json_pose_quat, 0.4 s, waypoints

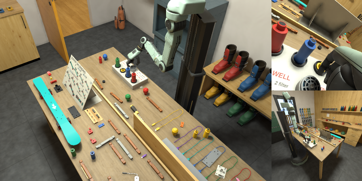R 316 -330 934, 1 2 -100, 99 16 2, 40, tips 19 15 141, 20 97 142, 8 52 89, -14 48 80. Base. Camera 622 1339 2298, -14 -69 -71, -98 19 0
{"arm": {"position": [0.316, -0.330, 0.934], "rotation": [0.000, -0.649, -0.761, -0.011], "gripper": 0.040, "thumb": [0.019, 0.015, 0.141], "index": [0.020, 0.097, 0.142], "middle": [0.008, 0.052, 0.089], "ring": [-0.014, 0.048, 0.080]}, "base": [0.000, 0.000, 0.000]}

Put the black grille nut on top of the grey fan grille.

{"arm": {"position": [0.317, -0.330, 0.954], "rotation": [0.001, -0.649, -0.761, -0.011], "index": [0.019, 0.097, 0.143], "middle": [0.008, 0.053, 0.089]}, "base": [0.000, 0.000, -0.001]}
